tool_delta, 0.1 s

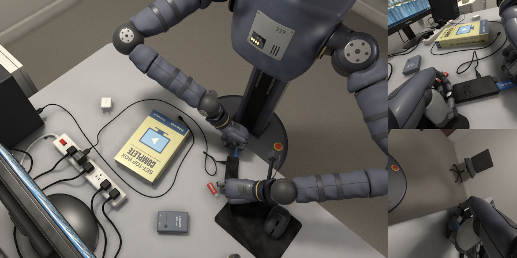R 214 1029 484, 2 93 -37, 100 -3 -2, 0, tips 19 41 106, 20 50 107, 7 45 63, -10 43 56, -22 42 51. L 193 1030 352, -6 94 33, 100 5 4, 6, tips 13 -32 106, 18 -62 109, 7 -45 63, -10 -44 56, -22 -42 51. Base. Camera 1028, 6 88 48, 100 -7 0

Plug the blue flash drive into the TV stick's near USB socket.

R489497503501499501500t501518488i503484488m500500501r500500500l501499501 L511502509499501501494t507482490i504521487m500500500r500500500l501501501 B500500500
